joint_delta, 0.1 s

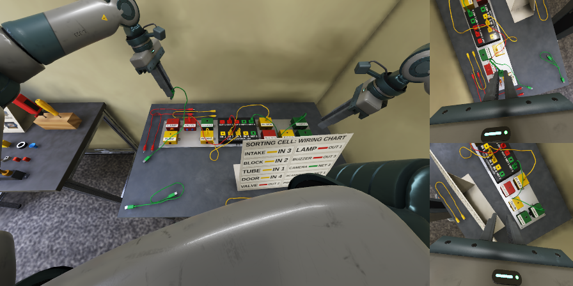R joints 110 113 -99 132 -86 89 -14, 318 -537 1094, 20 14 -97, 55 -84 -1, 28. L joints 94 17 -88 81 -74 86 -54, 634 -9 1133, -13 -21 -97, -88 48 1, 13. Torso joints 811. Base. Head -19 58. Camera 119 -25 1521, 49 -17 -85, -33 -95 0

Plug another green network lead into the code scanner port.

R500500500500500499500500 L458452504437488453506487 B500500500
